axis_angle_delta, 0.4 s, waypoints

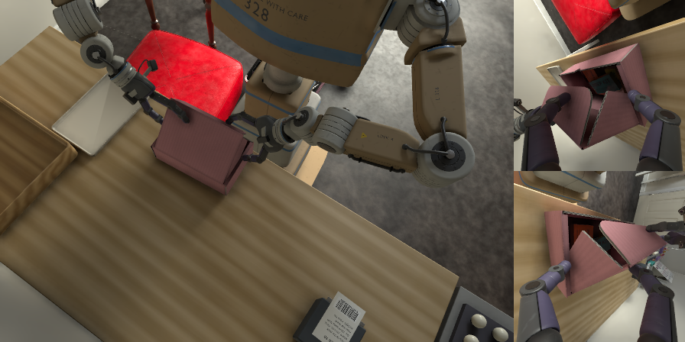R 354 -160 123, -2 71 -70, -5 70 71, 89, tips 0 -52 146, 0 54 147. L 312 14 113, 11 -67 -73, 40 70 -58, 88, tips 0 52 146, 0 -53 147. Base. Camera 698 216 945, -37 -13 -92, -48 88 6

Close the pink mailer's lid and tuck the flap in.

right position: -0.3 0.4 -0.7; rotation: -0.66 -0.42 0.62 3.7; gripper: 10.0; thumb: 0.0 -1.3 -0.1; index: 0.0 -0.1 0.0
left position: 0.3 -1.2 -1.0; rotation: 0.85 -0.06 0.52 13.4; gripper: 9.0; thumb: 0.0 0.1 0.0; index: 0.0 -0.1 0.0
base: 0.0 0.0 0.0
